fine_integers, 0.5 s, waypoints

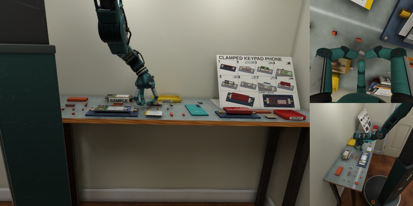R 411 190 13, 0 0 -100, -59 81 0, 18, tips 0 -17 137, 15 9 137, -15 9 137. Base. Camera -186 -544 296, 65 71 -28, 75 -67 3
41109,19043,1312,9765,-29836,-26,1775,0,-1699,13663,1502,867,13657,-1488,859,13698,0,0,0

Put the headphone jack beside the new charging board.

41047,18996,-59,9761,-29852,-23,1790,0,-1662,13668,1491,834,13640,-1525,875,13726,-25,0,2
